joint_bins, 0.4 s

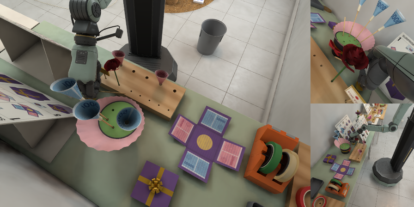R joints 11 5 86 11 -46 -16, 647 -63 827, 17 0 -99, 99 -1 17, 0, tips 22 46 128, 25 63 130, 8 53 78, -13 50 70. Torso joints 749. Camera 944 165 1369, -46 -2 -89, -11 99 4

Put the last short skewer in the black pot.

124 125 154 110 109 144 0 128 128 128 128 128 128 128 128 128 128 128 128 128
